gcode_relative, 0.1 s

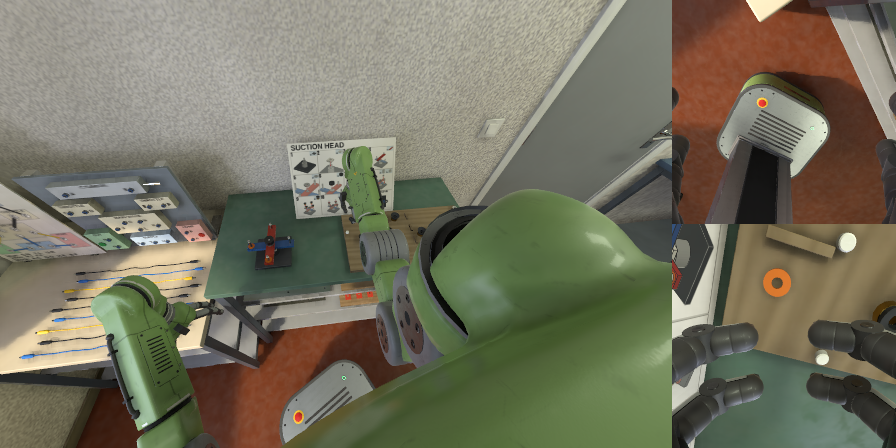R 525 -423 72, 0 1 -100, -98 18 0, 27, tips 18 -22 130, 18 21 131, -18 21 131, -18 -21 131. L 435 190 70, 0 0 -100, 48 -88 0, 126, tips 18 74 147, 18 -74 147, -18 -74 147, -18 74 147. Base. Head -35 52. Camera 95 -44 739, 51 -35 -79, -57 -82 0

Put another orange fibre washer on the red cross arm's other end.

T1 G91 G1 X-0.4 Y-4.3 Z-3.2 A0.2 B-0.1 C1.4 S26.8
